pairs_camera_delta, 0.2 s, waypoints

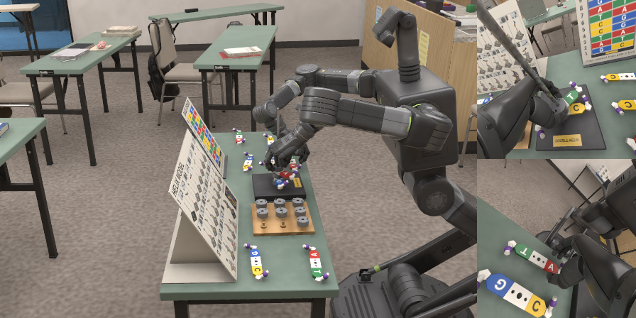R 206 2 1909, 3 91 41, 100 -3 0, 38, tips 15 20 124, 24 73 125, 6 73 125, -10 40 66, -21 39 60. L 133 21 1725, -6 75 66, 95 -15 27, 30, tips 15 -23 124, 24 -68 125, 6 -69 125, -10 -43 56, -22 -42 51. Base. Camera 821, -3 -91 -41

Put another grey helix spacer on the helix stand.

R: position x=+0 y=+12 z=+6 rotation rx=+0.3 ry=-0.6 rz=+0.1 grip=-3 thumb thumb_x=+0 thumb_y=+3 thumb_z=+0 index index_x=+0 index_y=-2 index_z=+0 middle middle_x=+0 middle_y=-3 middle_z=+0 ring ring_x=+0 ring_y=+0 ring_z=-1 little little_x=+0 little_y=+0 little_z=+0 | L: position x=+0 y=-1 z=-1 grip=+4 thumb thumb_x=+0 thumb_y=+2 thumb_z=+0 index index_x=+0 index_y=-3 index_z=+0 middle middle_x=+0 middle_y=-3 middle_z=+0 ring ring_x=+0 ring_y=+0 ring_z=+0 little little_x=+1 little_y=+0 little_z=+0 | base forward=+0 left=+0 turn_left=+0.0
